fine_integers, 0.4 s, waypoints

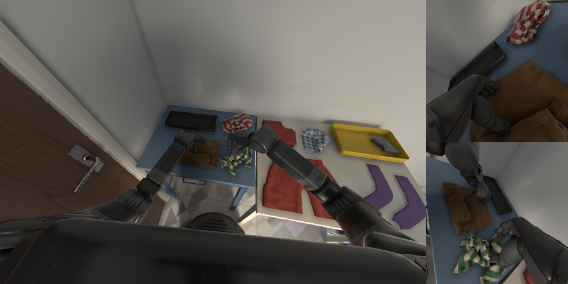R 428 -64 903, 0 0 -100, 82 57 0, 29, tips 15 25 124, 23 69 125, 6 69 125, -10 40 66, -21 39 60. L 510 141 785, -1 0 -100, -100 4 1, 79, tips 15 -1 124, 21 -95 125, 4 -93 125, -13 -91 122, -28 -93 108. Base. Head 5 55. Camera 62 6 1476, 57 5 -82, 9 -100 0
42778,-6449,90323,14511,27830,-39,2860,1503,2499,12429,2339,6856,12533,641,6863,12504,-1020,4015,6635,-2126,3928,5989,51020,14067,78508,21664,-22643,-189,7863,1470,-63,12444,2102,-9545,12516,400,-9307,12478,-1253,-9100,12185,-2759,-9306,10782,0,0,0,874,9576

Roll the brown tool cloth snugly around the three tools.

42806,-6446,90308,14512,27833,-51,2868,1486,2475,12416,2350,6842,12545,593,6916,12506,-1029,4040,6550,-2093,3932,6004,50526,14113,77954,21708,-22489,-466,8544,1482,298,12342,2102,-9383,12516,399,-10136,12573,-1252,-9411,12184,-2756,-9455,10698,-3,21,1,873,9573
